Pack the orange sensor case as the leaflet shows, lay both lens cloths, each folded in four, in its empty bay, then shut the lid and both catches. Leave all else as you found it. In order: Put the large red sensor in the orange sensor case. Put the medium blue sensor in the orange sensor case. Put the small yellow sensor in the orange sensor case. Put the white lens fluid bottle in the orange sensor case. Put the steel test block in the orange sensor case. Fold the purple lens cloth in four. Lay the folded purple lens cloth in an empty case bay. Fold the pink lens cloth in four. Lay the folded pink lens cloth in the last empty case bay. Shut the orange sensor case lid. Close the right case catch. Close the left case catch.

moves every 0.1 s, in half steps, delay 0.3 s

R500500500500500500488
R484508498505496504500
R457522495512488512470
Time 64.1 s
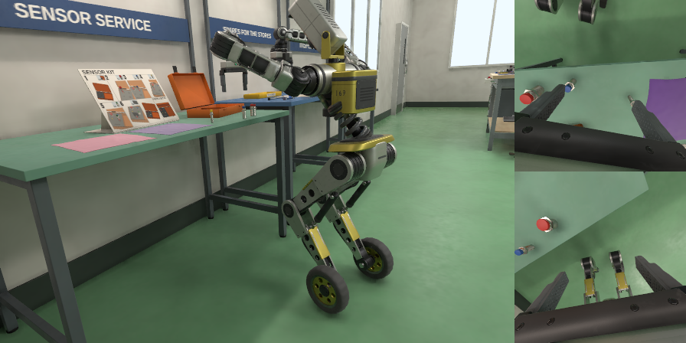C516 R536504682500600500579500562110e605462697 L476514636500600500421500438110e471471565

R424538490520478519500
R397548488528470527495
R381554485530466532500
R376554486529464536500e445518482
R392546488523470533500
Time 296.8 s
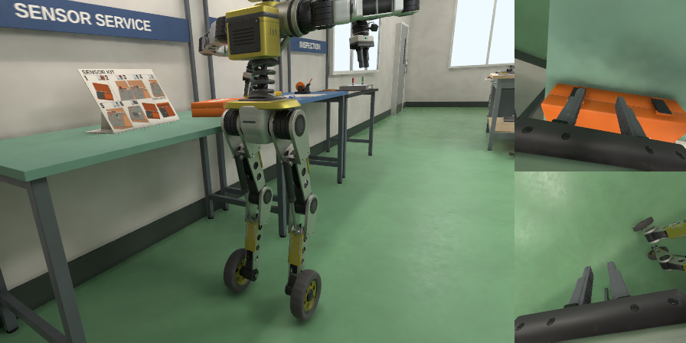C516 R622495622509599486417500444025e635443560 L492522733478597511456500410066e443458688

L510478502
hold
L500500500
hold
hold
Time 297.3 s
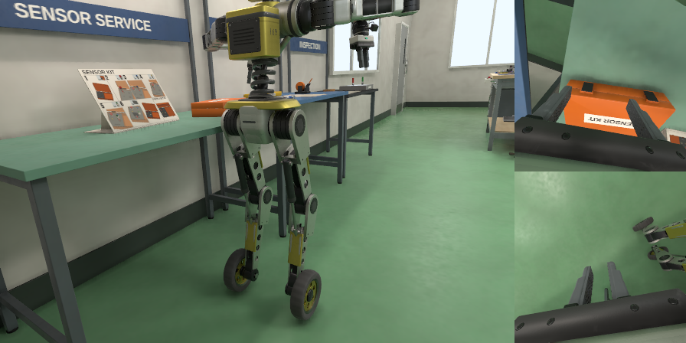C516 R622495622509599486417500444025e635443560 L498507733478597511456501410090e448454690

hold
hold
hold
hold
hold
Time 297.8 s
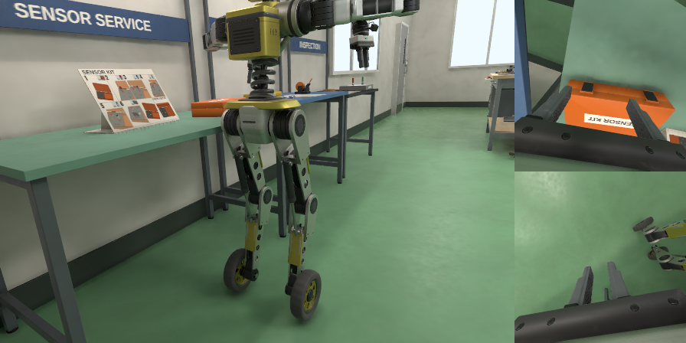C516 R622495622509599486417500444025e635443560 L498507733478597511456500410090e448454690

hold
hold
hold
hold
hold
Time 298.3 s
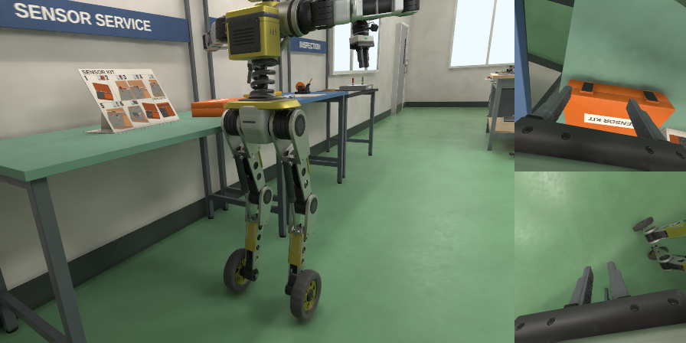C516 R622495622509599486417500444025e635443560 L498507733478597511456500410090e448454690

done
